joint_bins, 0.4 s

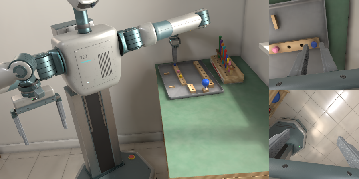R joints 101 68 -77 131 -71 105 -114, 413 -343 288, 0 0 -100, 0 -100 0, 128. L joints 108 77 90 100 89 72 66, -180 719 63, 0 0 -100, -88 47 0, 29. Torso joints 671. Base. Camera 1252 -414 833, -78 42 -48, 52 84 -12

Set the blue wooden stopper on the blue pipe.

128 128 128 128 128 128 128 255 129 129 130 127 128 125 128 58 128 128 128 128
